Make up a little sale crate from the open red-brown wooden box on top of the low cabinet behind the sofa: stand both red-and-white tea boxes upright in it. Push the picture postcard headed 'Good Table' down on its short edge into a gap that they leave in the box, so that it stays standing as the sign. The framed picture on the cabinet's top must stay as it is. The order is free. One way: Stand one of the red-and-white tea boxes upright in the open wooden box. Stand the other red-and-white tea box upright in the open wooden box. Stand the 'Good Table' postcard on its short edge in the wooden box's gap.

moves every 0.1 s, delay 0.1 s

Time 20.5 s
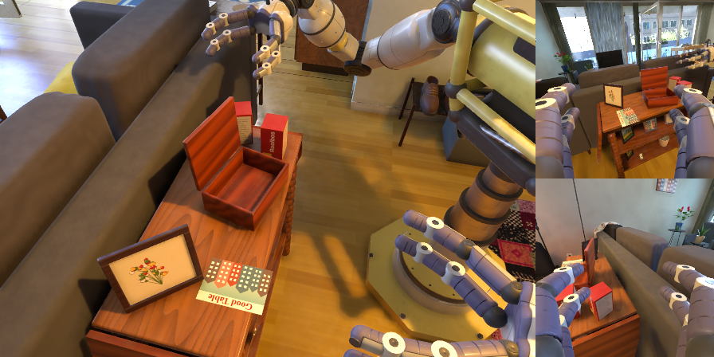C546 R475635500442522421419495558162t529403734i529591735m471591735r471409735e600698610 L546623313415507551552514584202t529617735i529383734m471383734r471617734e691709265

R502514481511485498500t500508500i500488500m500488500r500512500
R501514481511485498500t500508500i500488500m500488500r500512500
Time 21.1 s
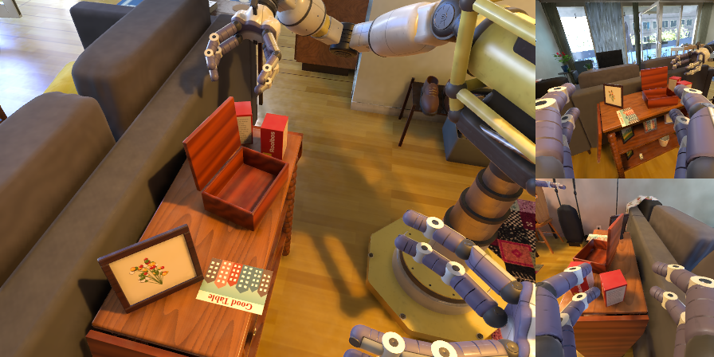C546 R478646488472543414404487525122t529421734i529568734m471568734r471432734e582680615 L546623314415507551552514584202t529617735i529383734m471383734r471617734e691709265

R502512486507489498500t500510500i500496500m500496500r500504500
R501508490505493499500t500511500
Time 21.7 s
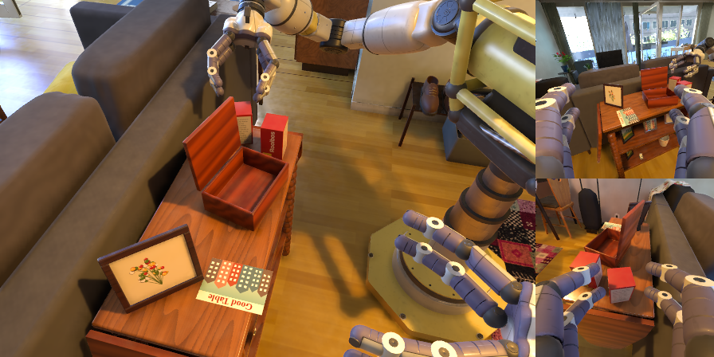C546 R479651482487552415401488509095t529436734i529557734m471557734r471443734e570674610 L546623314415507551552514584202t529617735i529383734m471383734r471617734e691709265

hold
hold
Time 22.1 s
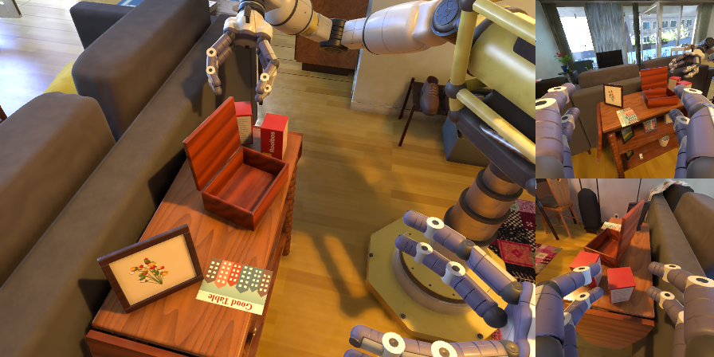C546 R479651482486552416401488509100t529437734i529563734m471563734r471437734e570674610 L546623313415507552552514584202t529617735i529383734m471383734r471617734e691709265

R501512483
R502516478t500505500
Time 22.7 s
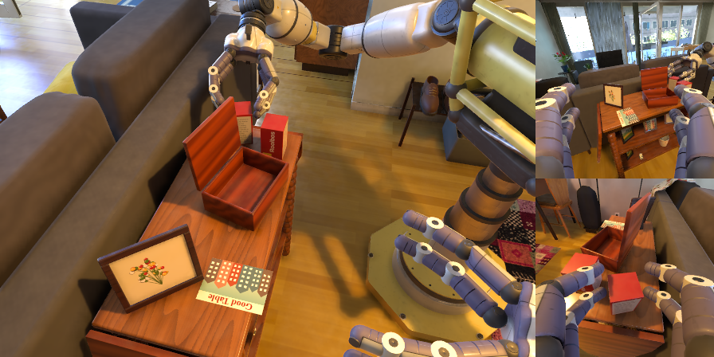C546 R480659472486552416401488509084t529445734i529554734m471554734r471446734e569678606 L546623314415507551552513584202t529617735i529383734m471383734r471617734e691709265

Rt500495501r500493501
hold
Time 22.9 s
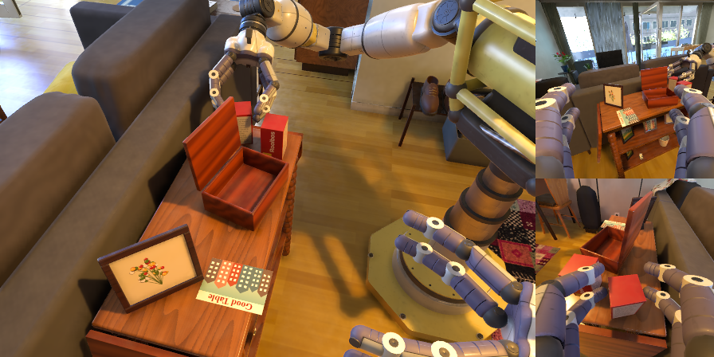C546 R480660469486552416401488509084t529445735i529554735m471554735r471446735e568679605 L546623313415507552552514584202t529617735i529383734m471383734r471617734e691709265

R500500500
Rt500506500i500493500m500493500r500506500
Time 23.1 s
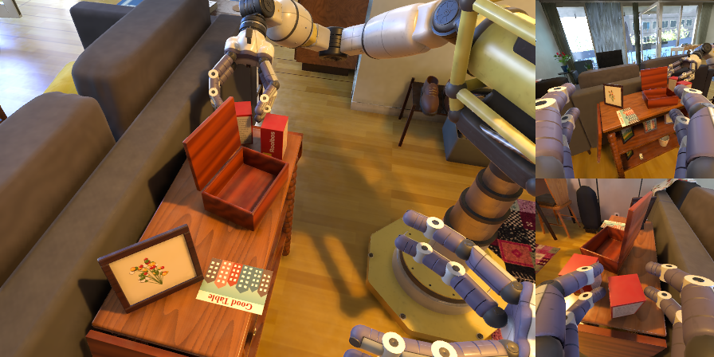C546 R480660469486552416401488509088t529443735i529557735m471557735r471444735e568679605 L546623313415507552552514584202t529617735i529383734m471383734r471617734e691709265

Rt500512500i500488500m500488500r500512500
Rt500512500i500488500m500488500r500512500
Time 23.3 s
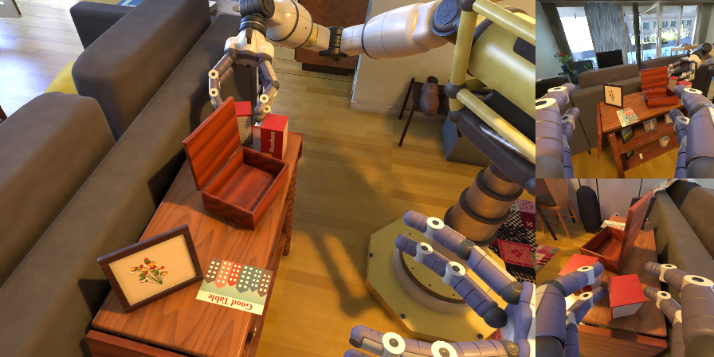C546 R480660469486552415401488509081t529447735i529553735m471553735r471446735e568679605 L546623313415507552552514584202t529617735i529383734m471383734r471617734e691709265

Rt500504499i500495499m500495499r500505499
Rt500504499i500493498m500492498r500508498
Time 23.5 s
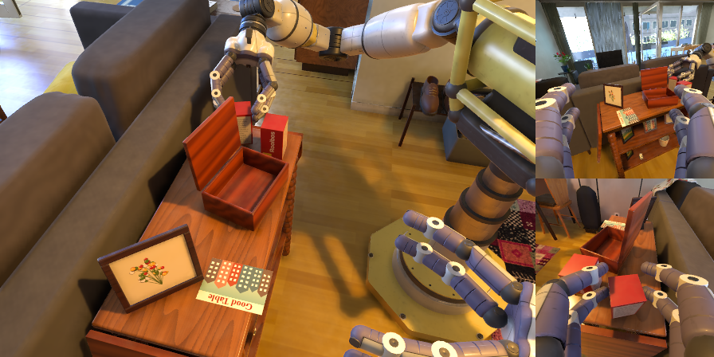C546 R480660469486552416401488509067t529454735i529547735m471547735r471452735e568679605 L546623313415507552552514584202t529617735i529383734m471383734r471617734e691709265

Rt500505498i500491497m500489497r500511497
hold
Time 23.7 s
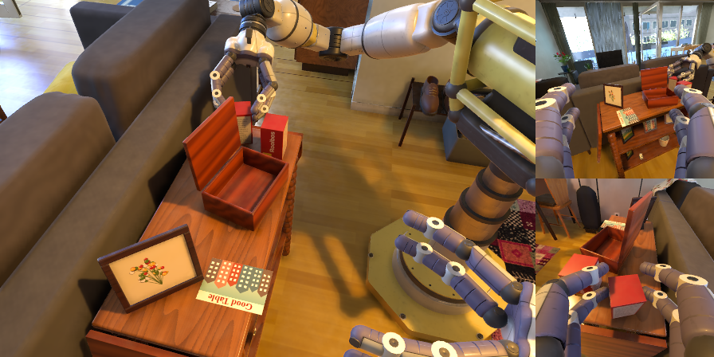C546 R480660469486552416401488509061t529456734i529542734m471547734r471453734e568679605 L546623313415507552552514584202t529617735i529383734m471383734r471617734e691709265

Ri500496499r500510498
R500498500
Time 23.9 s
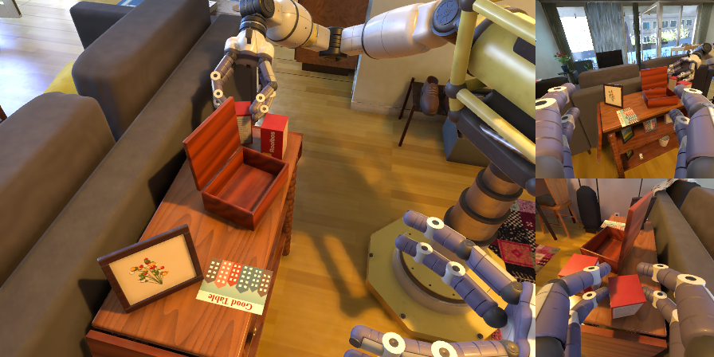C546 R480660469486552415401488509053t529459733i529538732m471546734r471453734e568679605 L546623313415507552552514584202t529617735i529383734m471383734r471617734e691709265

R501488498501502500500
R502476496501504500500
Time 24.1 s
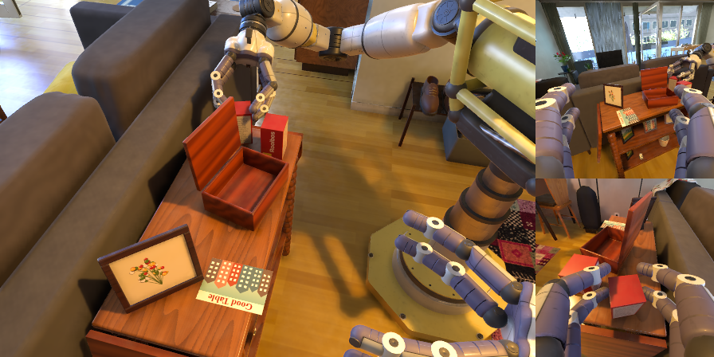C546 R480659469486552416401488509052t529460733i529537732m471546734r471453734e568679605 L546623314415507552552514584202t529617735i529383734m471383734r471617734e691709265

R504461493502506501500
R506452491503507501500e478476496
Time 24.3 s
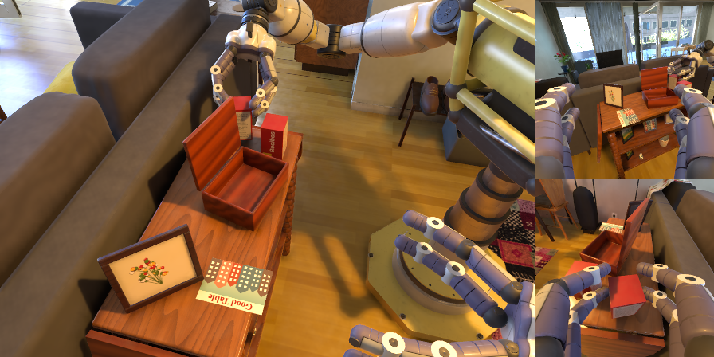C546 R481653468483553417402488513052t529460733i529537732m471546734r471453734e567677605 L546623314415507551552514584202t529617735i529383734m471383734r471617734e691709265

R508447488503508500500e474473492
R512449485502509500500e473471489
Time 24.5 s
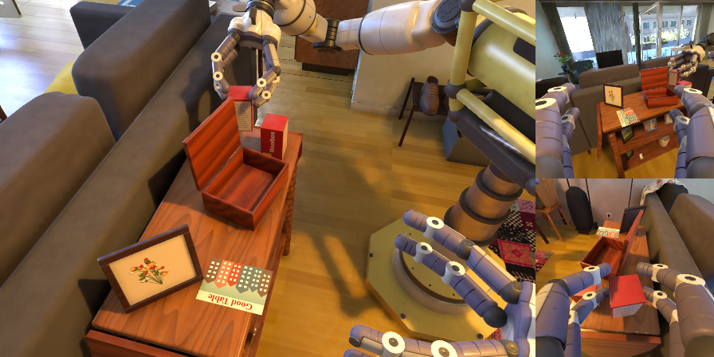C546 R482642466478555419403487519052t529460733i529537732m471546734r471453734e562672604 L546623314415507551552514584202t529617735i529383734m471383734r471617734e690709265

R519455478502510499500e473474486
R526464471502510499500e471478480
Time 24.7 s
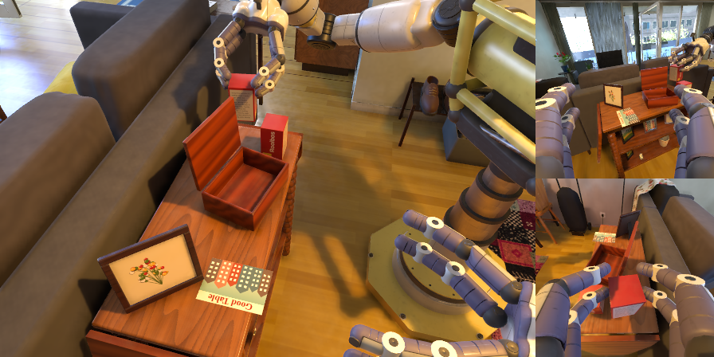C546 R485631463472557423404487526051t529460733i529537732m471546734r471453734e556665602 L546623314415507552552514584202t529617735i529383734m471383734r471617734e691709265

R526476461501510499500e469486471
R524488454499509498500
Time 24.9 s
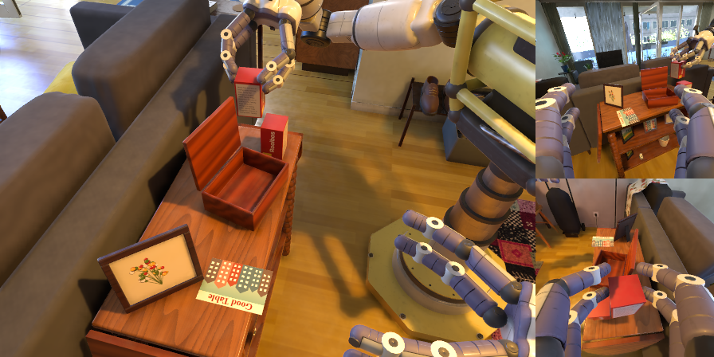C546 R490625456466559427407488534051t529460733i529537732m471546734r471453734e549659598 L546623314415507551552514584202t529617735i529383734m471383734r471617734e691709265

R515499448498508499500
R506506447498508500500
